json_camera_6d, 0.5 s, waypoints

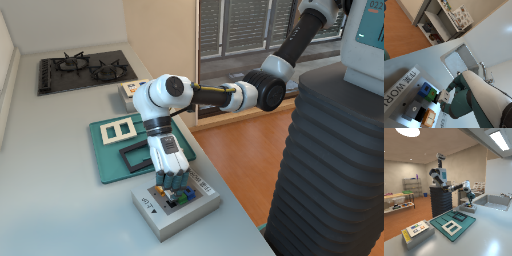R -50 147 693, -15 88 46, 57 45 -69, 13, tips 15 26 124, 15 66 126, 6 44 67, -10 42 59, -21 41 54. Base. Camera 616, 0 -82 -57
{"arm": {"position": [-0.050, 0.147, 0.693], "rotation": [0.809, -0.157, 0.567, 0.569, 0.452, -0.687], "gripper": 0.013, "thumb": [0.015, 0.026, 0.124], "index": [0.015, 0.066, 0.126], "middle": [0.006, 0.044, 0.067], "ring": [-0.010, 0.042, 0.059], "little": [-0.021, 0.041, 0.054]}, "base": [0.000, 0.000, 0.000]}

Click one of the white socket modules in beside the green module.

{"arm": {"position": [-0.050, 0.148, 0.694], "rotation": [0.810, -0.154, 0.567, 0.567, 0.453, -0.688], "gripper": 0.000, "thumb": [0.017, 0.051, 0.116], "index": [0.019, 0.042, 0.116], "middle": [0.006, 0.044, 0.066], "ring": [-0.010, 0.042, 0.058], "little": [-0.021, 0.041, 0.053]}, "base": [0.000, 0.000, 0.000]}
